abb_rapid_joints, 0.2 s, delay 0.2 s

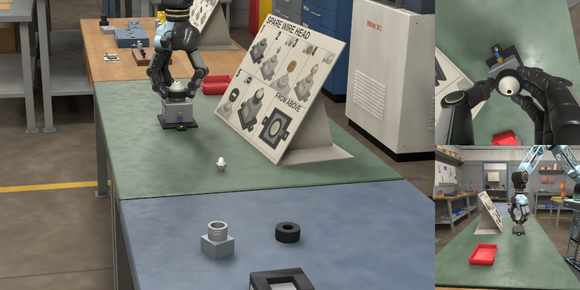R joints 17 39 32 103 -27 46 -100, 720 79 970, 0 0 -100, -62 78 0, 49, tips 0 -34 176, 30 25 177, 0 38 179, -30 19 175. Torso joints 534. Camera -143 -1503 1436, 50 80 -32, 85 -52 1
MoveAbsJ [16.5,38.8,31.5,102.9,-27.3,45.8,-99.8], vmax, fine, tool0;
g_MoveTo 48.7;
Set_thumb [0.0,-33.9,175.5];
Set_index [30.3,25.3,177.0];
Set_middle [0.0,38.2,178.7];
Set_ring [-30.3,18.7,175.0];
Set_torso [533.9];

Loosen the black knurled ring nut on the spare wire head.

MoveAbsJ [23.8,42.3,42.3,103.3,-36.6,48.9,-137.5], vmax, fine, tool0;
g_MoveTo 33.4;
Set_thumb [0.0,-8.6,167.3];
Set_index [30.3,17.1,175.0];
Set_middle [0.0,14.9,172.7];
Set_ring [-30.3,15.6,174.2];
